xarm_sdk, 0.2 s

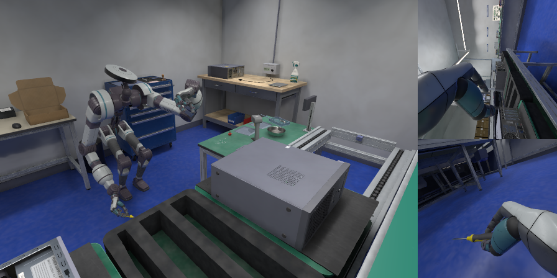R 447 -299 153, 71 33 -62, 42 -91 1, 7, tips 22 39 153, 24 77 155, 9 56 78. L 1014 -57 1107, 83 -30 -47, 15 93 -33, 24, tips 21 -27 153, 22 -89 155, 9 -54 93. Base. Camera 1974 -881 1496, -63 65 -41, 72 69 -1
right.set_servo_cartesian([446.9, -298.8, 152.7, 179.3, -51.7, 25.7])
right.set_gripper_position(53)
right.move_thumb(21.5, 38.6, 152.6)
right.move_index(23.5, 76.8, 154.6)
right.move_middle(9.0, 56.0, 78.4)
left.set_servo_cartesian([1014.1, -57.3, 1106.9, -145.6, 54.9, -160.0])
left.set_gripper_position(171)
left.move_thumb(21.3, -27.3, 153.3)
left.move_index(22.0, -88.8, 154.7)
left.move_middle(8.7, -54.4, 92.9)
base.move(0.0, 0.0, 0.0)

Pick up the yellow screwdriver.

right.set_servo_cartesian([446.9, -298.8, 174.1, 179.3, -51.7, 25.7])
right.set_gripper_position(0)
right.move_thumb(24.5, 59.6, 145.8)
right.move_index(26.6, 56.2, 147.4)
right.move_middle(9.0, 56.0, 78.3)
left.set_servo_cartesian([1014.2, -57.2, 1105.8, -145.7, 54.7, -160.0])
left.set_gripper_position(169)
left.move_thumb(21.5, -27.6, 153.4)
left.move_index(21.8, -88.7, 154.7)
left.move_middle(8.6, -54.0, 92.7)
